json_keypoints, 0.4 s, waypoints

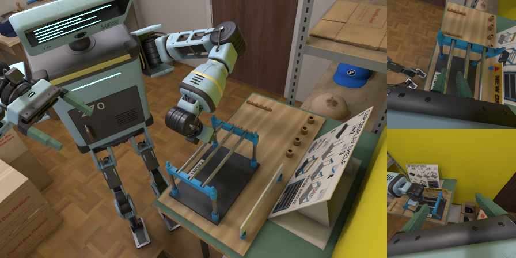R 446 -101 510, 61 56 -57, 70 -71 5, 110. L 385 271 209, -25 52 -82, 91 42 0, 24. Base. Camera 1010 -37 937, -66 27 -70, 47 88 -10
{"right": {"points": [373.3, -167.7, 578.1, 400.7, -54.6, 506.8, 491.8, -147.1, 513.6]}, "left": {"points": [414.2, 208.6, 307.3, 404.7, 280.3, 209.1, 364.8, 261.7, 209.2]}, "base": [0.0, 0.0, 0.000]}

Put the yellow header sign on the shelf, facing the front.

{"right": {"points": [373.9, -167.4, 577.6, 401.3, -54.3, 506.3, 492.4, -146.8, 513.1]}, "left": {"points": [546.7, 283.8, 307.0, 540.8, 351.7, 205.5, 498.1, 331.9, 205.6]}}
